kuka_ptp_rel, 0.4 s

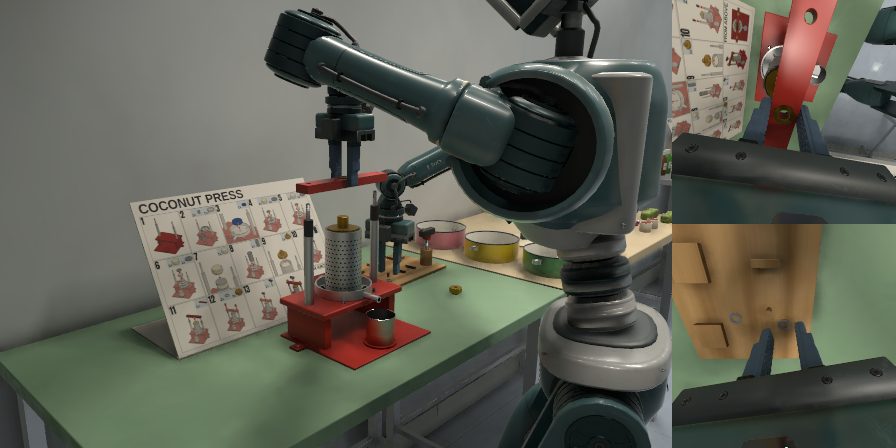R joints 80 66 -108 97 -98 64 129, 426 -374 40, 0 0 -100, -100 9 0, 27. L joints 111 1 -97 83 -68 87 -31, 412 -77 305, 0 0 -100, -94 35 0, 32. Torso joints 438. Base. Camera -38 929 485, 41 -88 -24, -91 -42 0

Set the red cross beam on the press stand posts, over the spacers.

R: PTP_REL {A1 0.08, A2 0.05, A3 0.04, A4 0.02, A5 0.08, A6 0.10, A7 -0.07}
L: PTP_REL {A1 0.13, A2 -0.22, A3 -0.23, A4 -0.36, A5 0.21, A6 -0.11, A7 -0.23}
L: GRIP(23.2)
SET_torso({t1 -0.9})
